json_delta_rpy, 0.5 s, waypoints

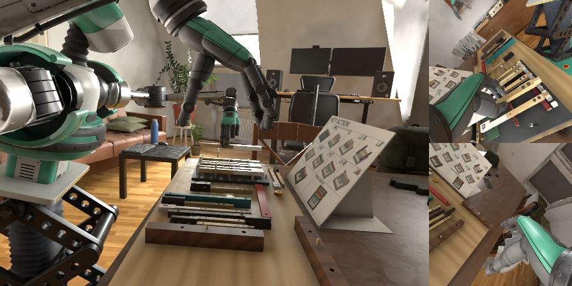R 418 -384 305, 1 0 -100, 100 -1 1, 96, tips 15 -12 123, 21 106 124, 4 106 125, -13 107 122, -28 104 102. L 550 330 121, 0 -5 -100, 18 98 -5, 8, tips 15 -35 124, 24 -58 126, 6 -59 125, -10 -42 56, -22 -42 51. Base. Camera 350 -788 352, 14 97 -20, 99 -13 5

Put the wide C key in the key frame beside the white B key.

{"right": {"position": {"x": -0.1, "y": -0.4, "z": -0.3}, "thumb": {"thumb_x": -0.1, "thumb_y": 0.0, "thumb_z": 0.0}}, "left": {"position": {"x": 9.2, "y": 33.8, "z": -30.0}, "rotation": {"roll": 0.2, "pitch": 0.2, "yaw": 0.4}, "grip": 0.00, "thumb": {"thumb_x": 1.1, "thumb_y": -9.0, "thumb_z": -3.1}, "index": {"index_x": -1.1, "index_y": 5.6, "index_z": -1.9}, "middle": {"middle_x": -0.2, "middle_y": 4.1, "middle_z": -1.7}, "ring": {"ring_x": -0.2, "ring_y": -0.2, "ring_z": -0.1}, "little": {"little_x": 0.7, "little_y": 0.8, "little_z": 0.7}}}
